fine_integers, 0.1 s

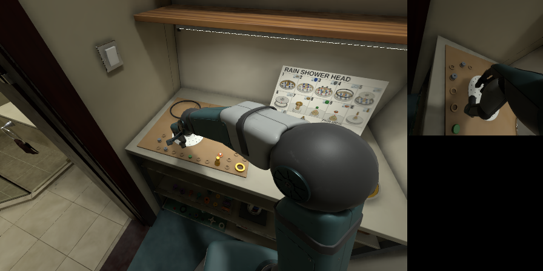R 447 409 59, 1 1 -100, 70 71 1, 14, tips 17 27 106, 17 67 107, 6 43 74. Base. Camera 18 193 581, 68 17 -72, 24 -97 0
44675,40946,5872,11949,28986,178,1351,1746,2686,10644,1739,6744,10723,638,4331,7400,0,0,0

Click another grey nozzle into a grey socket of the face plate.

43992,45345,5955,11205,29339,288,1356,1731,2729,10658,1736,6745,10717,640,4337,7472,-5,0,0
